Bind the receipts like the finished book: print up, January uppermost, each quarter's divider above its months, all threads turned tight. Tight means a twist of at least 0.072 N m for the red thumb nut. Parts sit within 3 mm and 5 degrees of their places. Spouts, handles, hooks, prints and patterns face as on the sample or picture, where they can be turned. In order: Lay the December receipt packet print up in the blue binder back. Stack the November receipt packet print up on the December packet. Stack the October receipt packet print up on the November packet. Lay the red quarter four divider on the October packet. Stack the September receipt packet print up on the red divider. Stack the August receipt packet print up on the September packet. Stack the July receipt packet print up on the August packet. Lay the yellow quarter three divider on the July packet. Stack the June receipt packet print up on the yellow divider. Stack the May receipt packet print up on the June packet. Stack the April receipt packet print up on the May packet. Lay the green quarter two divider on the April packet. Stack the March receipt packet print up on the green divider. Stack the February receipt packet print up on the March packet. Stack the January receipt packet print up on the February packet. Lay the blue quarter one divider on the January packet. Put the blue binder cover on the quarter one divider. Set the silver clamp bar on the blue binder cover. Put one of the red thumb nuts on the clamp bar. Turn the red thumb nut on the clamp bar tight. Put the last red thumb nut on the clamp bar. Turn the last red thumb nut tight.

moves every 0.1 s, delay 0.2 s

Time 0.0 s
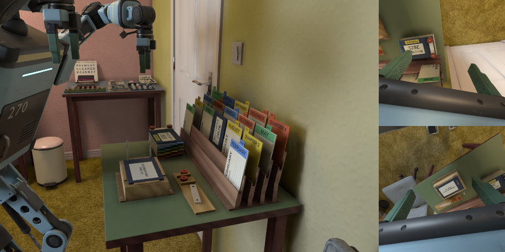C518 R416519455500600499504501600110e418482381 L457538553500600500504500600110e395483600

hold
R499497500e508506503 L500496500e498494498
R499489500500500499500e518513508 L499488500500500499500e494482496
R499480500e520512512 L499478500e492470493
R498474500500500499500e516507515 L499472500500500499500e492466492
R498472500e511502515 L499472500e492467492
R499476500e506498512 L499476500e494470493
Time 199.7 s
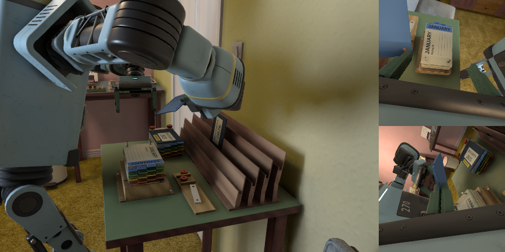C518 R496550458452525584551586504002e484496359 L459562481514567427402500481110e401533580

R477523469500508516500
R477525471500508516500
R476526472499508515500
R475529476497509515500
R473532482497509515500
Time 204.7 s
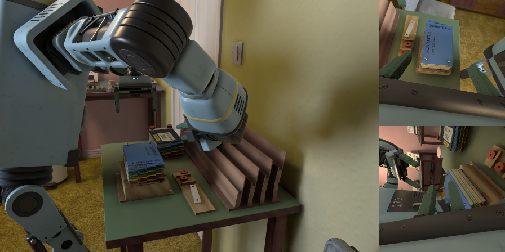C518 R499568452445540574547587488024e489502363 L459562481514567427402500481110e401533580

R517493522494488486500
R517494522493489487500
R516495521493489487500
R515495519494489486500
R515495519494489486500
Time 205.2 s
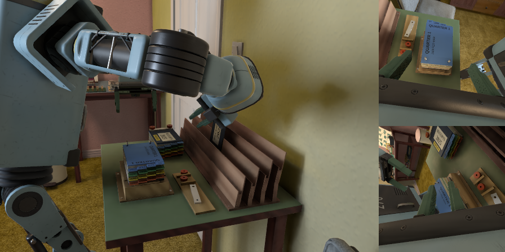C518 R508564464444562554570571491024e498514371 L459562481514567427402500481110e401533580

R514496519493489486500e518515528
R513497519493490486500
R513497519493489486500
R513498518493489486500
R513498517493489486500
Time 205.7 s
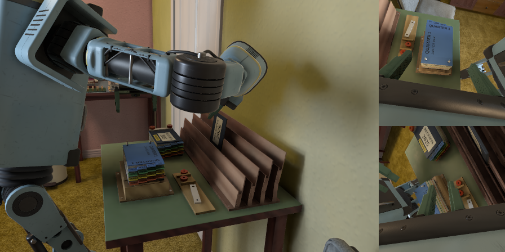C518 R516562474454582534587549500024e507522387 L459562481514567427402500481110e401533580

R513499517493490486500
R512500517493490485500
R511500517493490485500
R511501516493490486500
R512503516492490486500
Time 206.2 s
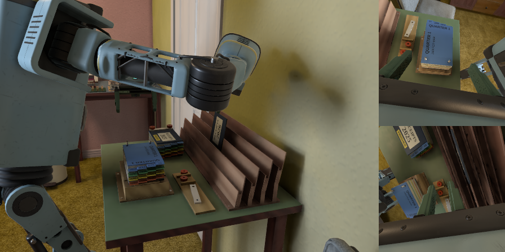C518 R524561483473595515596525514024e514524404 L459562481514567427402500481110e401533580

R514505518492490485500
R514510520494490486500
R509519515496494491500
R504526508498497496500
R501524503
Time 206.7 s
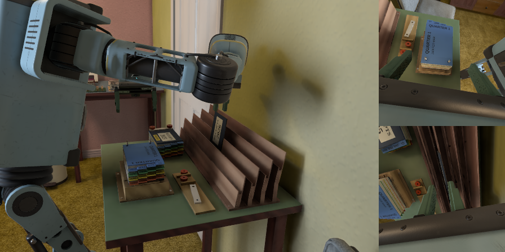C518 R530566493496600499596504529024e516525419 L459562482514567427402500481110e401533580

R499516500
R498508499
hold
R500500500
hold
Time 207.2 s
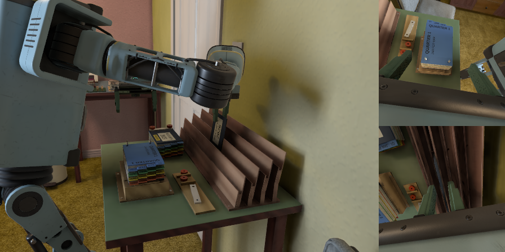C518 R530574493497600499595503530024e515527420 L459562481514567427402500481110e401533580

R500500500500500500476
R500500500
hold
hold
R503498501
R505489501
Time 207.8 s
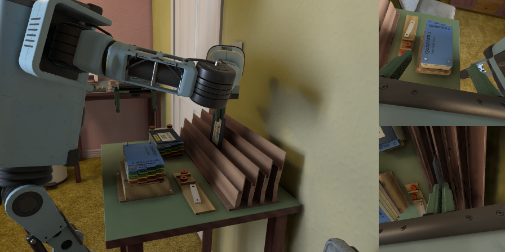C518 R529574493494600498595506530003e515528420 L458562481514567427402500481110e401533580

R505476501
R504463501
R503457500502501498500e504480500
R501459497505503505500e503477492
R498467492507505512500e501482485
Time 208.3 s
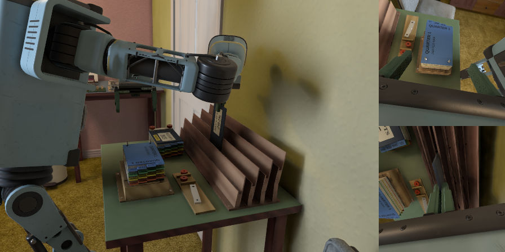C518 R530560493494600499596506529002e517522421 L459562481514567427402500481110e401533580

R494475488508506515500
R492484486507507516500
R490489485507507516500
R488492484508507516500
R486494482508507516500
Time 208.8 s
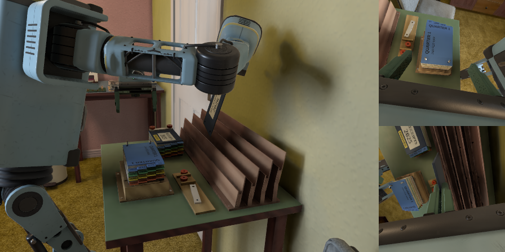C518 R526548487469594515594528520002e516518410 L459562481514567427402500481110e401533580

R485496481507507516500
R485499481507508516500
R485501482507508516500
R485502481507508515500
R484503480507508515500
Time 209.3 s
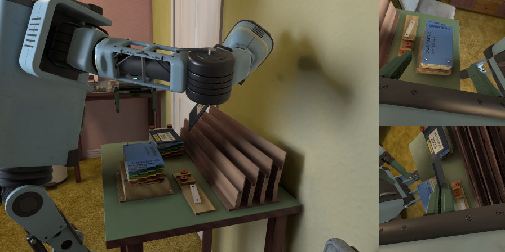C518 R518546477447577534584553512002e511520393 L459562481514567427402500481110e401533580

R483504480507509515500
R483505480506509515500
R483506479506509515500
R482508479506510515500
R481509478505511514500
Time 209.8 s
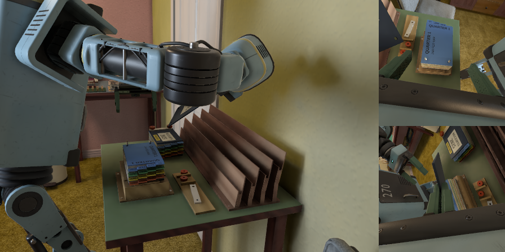C518 R509549466435555553568573507002e500515374 L459562481514567427402500481110e401533580

R481509478505511514500
R480510478505511514500
R479512478504511514500
R478514477504511514500
R478514476503512514500
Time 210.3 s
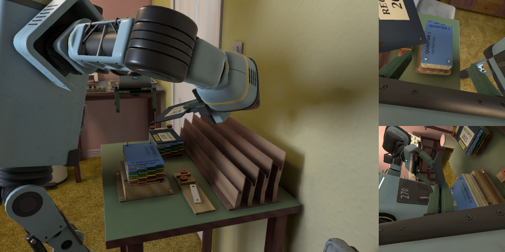C518 R498554454437531571547588502002e489501362 L459562481514567427402500481110e401533580

R477516476502513514500
R475518477501513513500
R474520478500512512500e490495494
R474522478500513512500
R473525481499514512500
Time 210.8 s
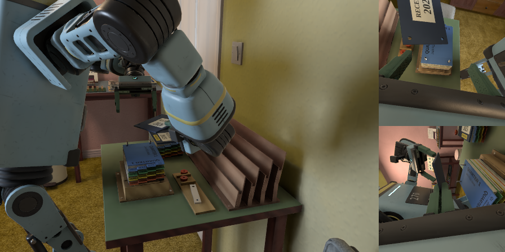C518 R484564441452514586523597497002e482494358 L459562481514567427402500481110e401533580

R474528486497513511500
R481524495497510508500
R489518502497507505500
R495510503498503503500
hold
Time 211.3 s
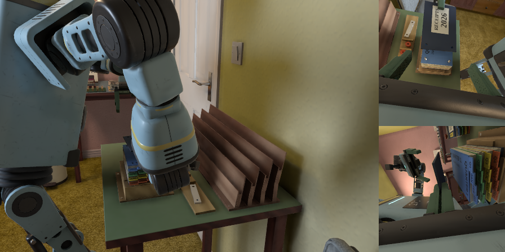C518 R473576436470511595504599490002e483498358 L459562481514567427402500481110e401533580

R500500500500500500500
hold
R499499501
R496497508498502499500
R494495514495503498500
R494498514496502499500
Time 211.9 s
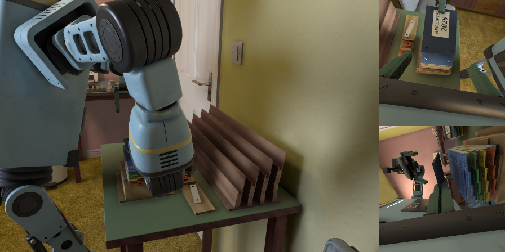C518 R472576437472513595504599488002e483498358 L459562481514567427402500481110e401533580

R496503510
R498506506
R500506502
R499504501
R499502500
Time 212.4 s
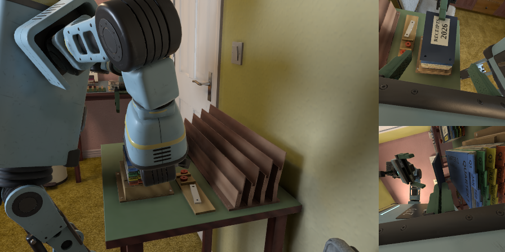C518 R470578442474516595505599485002e483499359 L459562481514567427402500481110e401533580

R500502500499500500500
R501502501
R501502501
R502501500
R501502498
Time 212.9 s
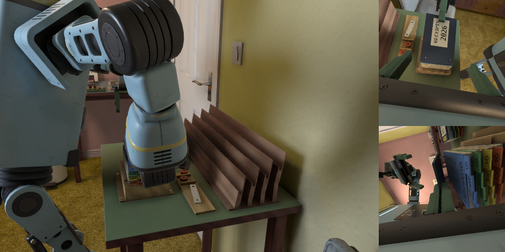C518 R470579442473517595504599484002e484500359 L459562481514567427402500481110e401533580

R500503498
R500506499
R500509500
R499507500
hold
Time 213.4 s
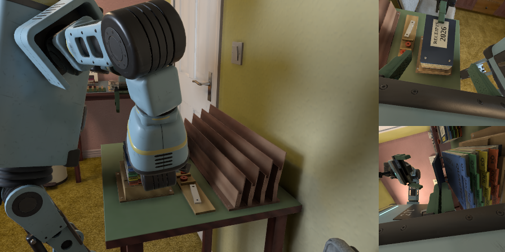C518 R470581442473516595504599484002e485502360 L459562481514567427402500481110e401533580

hold
hold
R500500500500500500522
hold
hold
hold
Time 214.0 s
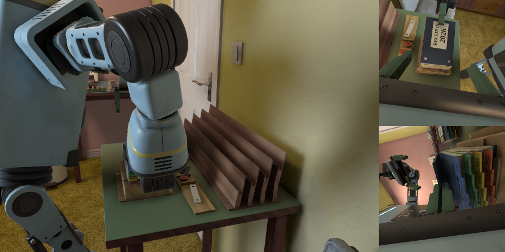C518 R470582442474517595504599484018e485503360 L459562481514567427402500481110e401533580

R502500496
R504500490
R505500483
R506500477
R508496473
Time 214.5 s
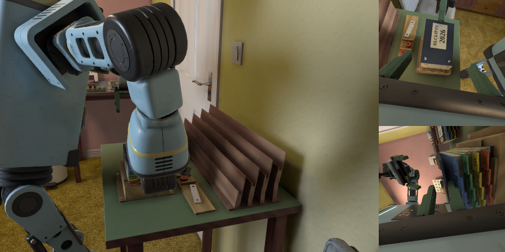C518 R471582439474517595505599484024e485501359 L459562481514567427402500481110e401533580

R509489470
R509486472
R507487478
R504491486
hold
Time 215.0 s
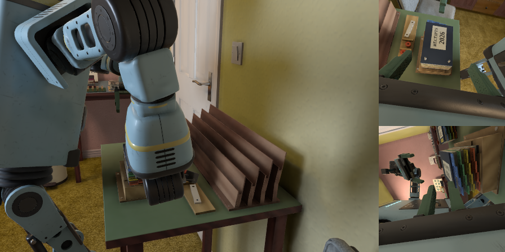C518 R475577424474517595505599484024e480493358 L459562481514567427402500481110e401533580

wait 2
R500500500
hold
L500500501 B500500499
L499500503 B499499497
L498500505500499500500 B499498495
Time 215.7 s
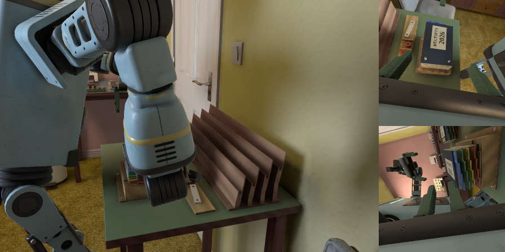C518 R476576422474517595504599484024e480492358 L459562482514567427402500481110e401533580

L498500505500498500500 B499497494
L498500507500498500500 B499496492
L498500509500498500500 B499496490
L497500511500498500500 B499495488
L496500512500497500500 B498494487
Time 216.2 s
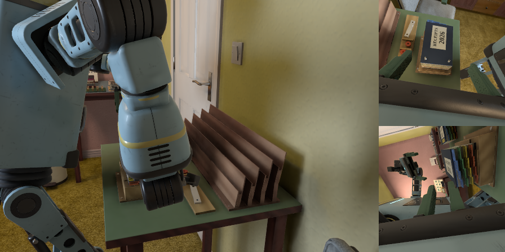C518 R475576418476517596504599484024e478492353 L459562482515567427402500480110e402533581

L495500513500497500500 B498494486
L495500514500497500500 B498493484
L495500516500497500500 B497493483
L495500517500496500500 B497492482
L493500518500496500500 B497491480
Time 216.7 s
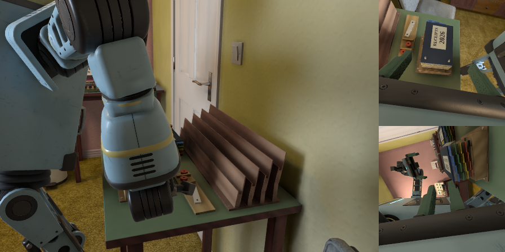C518 R474576409482517597503599484024e472492345 L459562482515567427402500480110e403533582

L493500518500496500500 B497491479
L494500519500496500500 B497491479
L493500521500496500500 B497491478
L493500521500495501500 B497490477
L493500521500495500500 B497490476
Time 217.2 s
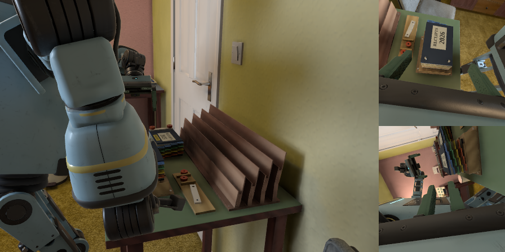C518 R471576398490517598502599484024e464492334 L458562482515567427402500480110e404532583

L493500521500496500500 B496490477
L493500521500496500500 B496490477
L492500521500495500500 B497490476
L493500521500495500500e476494512 B497490476
L494500521500495500500e476493512 B497490477
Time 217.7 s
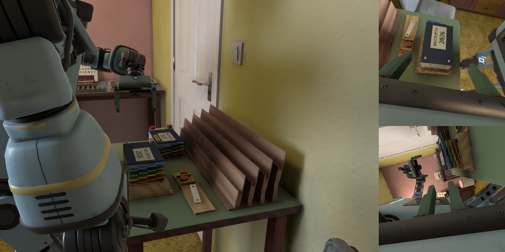C518 R466576385499517599500599483024e454492322 L458562482515567427402500480110e404531583

L493500521500496500500 B496490477
R500500500 L492501520500496501500 B496490477
L493500520500496500500 B497491478
L494500519500496500500 B497491479
L495500518500496500500 B497491481
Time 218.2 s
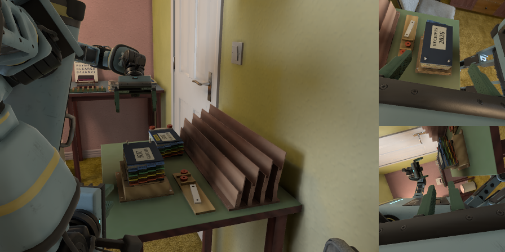C518 R461576372508517598499599484024e443492311 L458562482514567427402500481110e403528583

L494500517500496500500 B498492481
L494500515500496500500 B498493482
L495500516500497500500 B498493483
L496500514500497500500 B498493485
L496500512500497500500 B498494487
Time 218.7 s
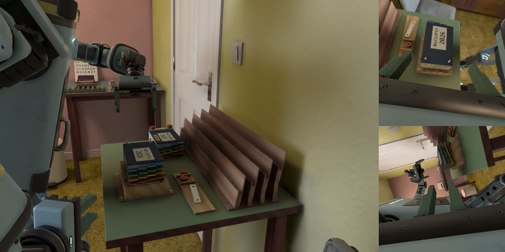C518 R456576363515517598498599484024e433492303 L459562482515567427402500480110e402526582

L497500510500498500500 B498495488
L497500510500498500500 B498495490
L497500508 B499496491
L498500506500499500500 B499497493
L499500504500499500500 B499498495
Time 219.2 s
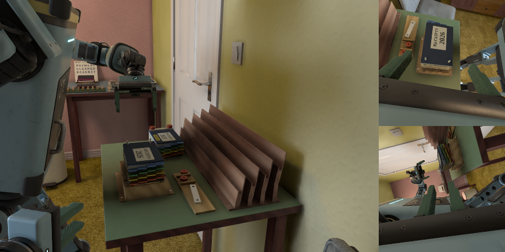C518 R452576357519517597497599484024e427492298 L458562482515567427402500480110e401524581

L499500503 B499499497
hold
L500501501
hold
hold
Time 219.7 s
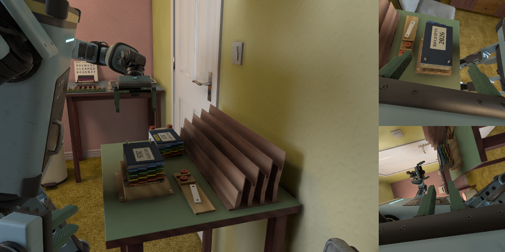C518 R451576356520517597497599484024e425492297 L458562482514567427402500481110e400524581

hold
L509505492504500501460
L519511482508501501460
L528516474512501502460
L533518470514500503460
L535519468515500502467
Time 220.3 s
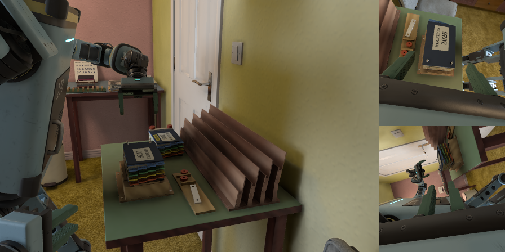C518 R451576356520517597497599484024e425492297 L464566477513573432402500482086e416527575

L534519468515501502500e560498457
L534521469516501502500
L534523470516501502500
L533526471515501502500
L531529473515500502500
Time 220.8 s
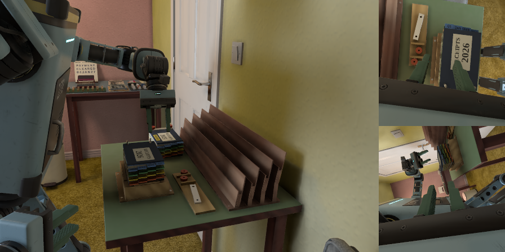C518 R451576356520517597497599484024e425492297 L483577459508589456401500483046e448527550

L529533474516500502500
L528535475516501502500
L527535477515501502500
L526534479514501502500
L521529482511501501500
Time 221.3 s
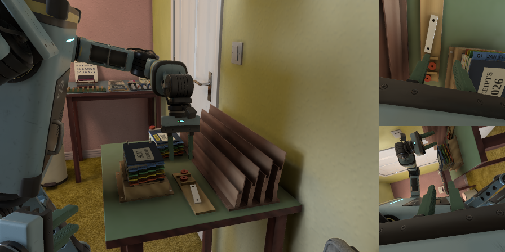C518 R451576356520517597497599484024e425492297 L500594444503599484401500485046e462529517

L515522486508501501500
L508512493
L503504499501500500500
hold
hold
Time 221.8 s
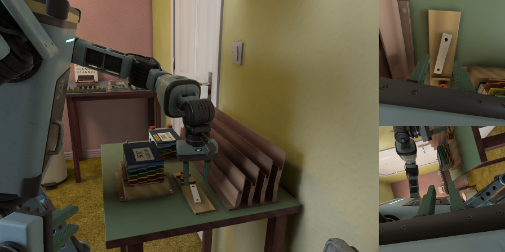C518 R451576356520517597497599484024e425492297 L508606437500600500401500486046e463532497

L499507500
L498513501
L498517501
L500517501500500499500
L500514501
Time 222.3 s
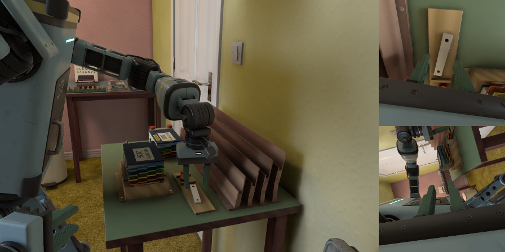C518 R451576356520517597497599484024e425492297 L507610438500600500401500486046e463535497

L500509501
L500504500
hold
hold
L500501500500500500466
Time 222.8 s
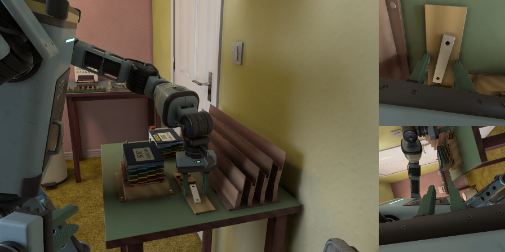C518 R451576356520517597497599484024e425492297 L507615438500600500401500486046e462537496

hold
hold
hold
hold
hold
L500496500500500500493
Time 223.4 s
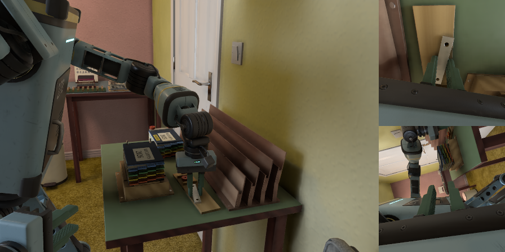C518 R451576356520517597497599484024e425492297 L507615438500600500401500486018e462537496

L500488500500501500500
L498477502500505500500
L494468505500511500504
L491464507500515500500
L491463508500517500500
L491465509500517501500
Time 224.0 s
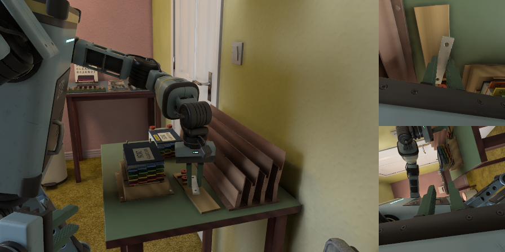C518 R451576356520517597497599484024e425492297 L506603439501600500400501498018e464529503

L490466509501517501500
L487470511501517500500
L485475513500517500500
L482482516500517501500
L479488519500518501500
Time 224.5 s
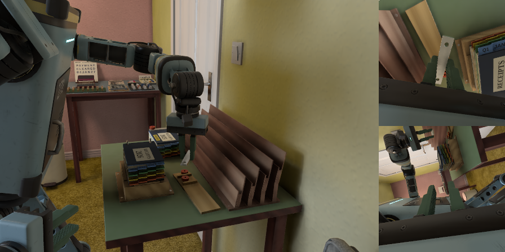C518 R451576356520517597497599484024e425492297 L500585445501600500405501530018e465519515

L477492521500518500500
L474497523500517500500
L473500525501517501500
L472501526501517501500
L472502526500517501500
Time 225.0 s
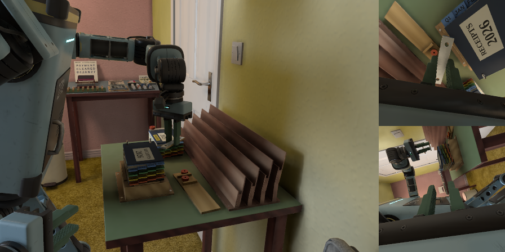C518 R451576356520517597497599484024e425492297 L487580456501600499420501560018e461516531

L472502525500517500500
L472501525500517500500
L472501525501517500500
L472501526501517501500
L472501526500517501500e481494526
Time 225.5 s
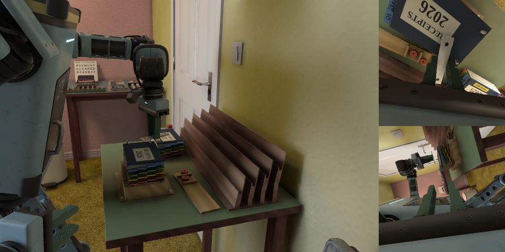C518 R451576356520517597497599484024e425492297 L471581470501600499445501583018e452515547

L475501522500515500500
L481501517501512500500
L489501511501508501500
L496501504
L499500500
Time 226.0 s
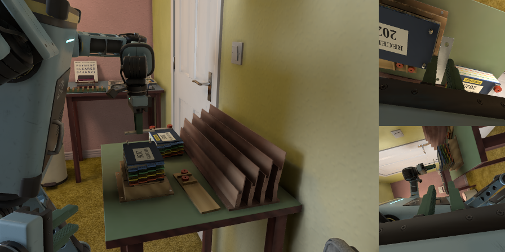C518 R451576356520517597497599484024e425492297 L459581482501600500470500595018e444514557

hold
hold
L502500493
L503500484
L503501476500501500500
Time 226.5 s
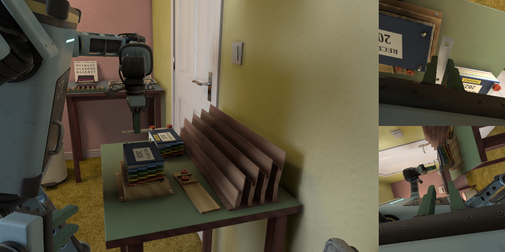C518 R451576356520517597497599484024e425492297 L458581482500600500471500596018e445514556

L504502475499502500500
L503504483
L501505493
L499504498500500500500
hold
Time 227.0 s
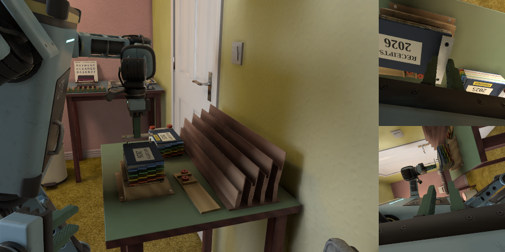C518 R451576356520517597497599484024e425492297 L460582472500600500472500596018e451516548

L500500500
hold
hold
L501501501
L501502501
L501504500
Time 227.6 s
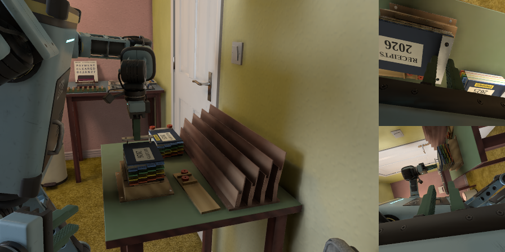C518 R451576356520517597497599484024e425492297 L460583472500600500472500596018e451516548

L500505500
L500500500
hold
hold
hold
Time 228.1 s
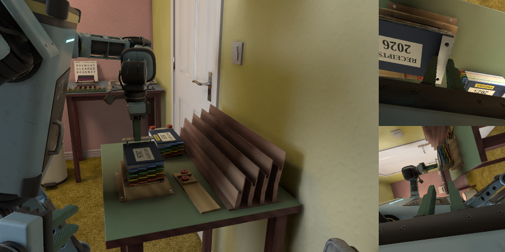C518 R451576356520517597497599484024e425492297 L460584472500600500472500596018e451517548

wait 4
L500501500
L500502500
hold
L500502500
hold
hold
hold
L501502499
hold
L499501500
hold
L499502501
L499502501
L499502502
L500502503
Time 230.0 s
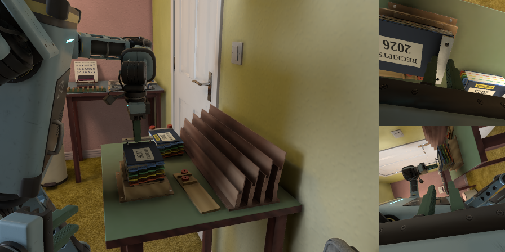C518 R451576356520517597497599484024e425492297 L460584472500600499472501596018e451517548

L501502502
L501501500
L502502499
L502502499
L502502498
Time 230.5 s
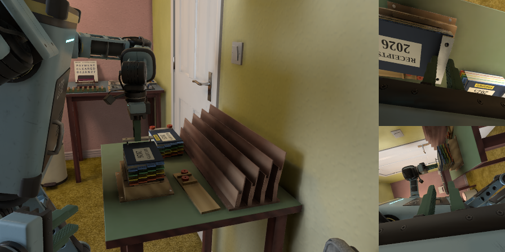C518 R451576356520517597497599484024e425492297 L460584472500600500472500596018e451517548

L500501498
L499500500
L499500500
L499501500
L499502500
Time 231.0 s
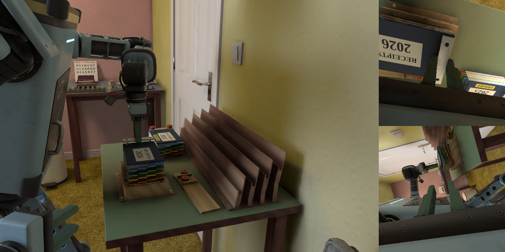C518 R451576356520517597497599484024e425492297 L460585472500600500472500596018e451517548

L500502500
L500502500
L500502500
L500502500
L500502500
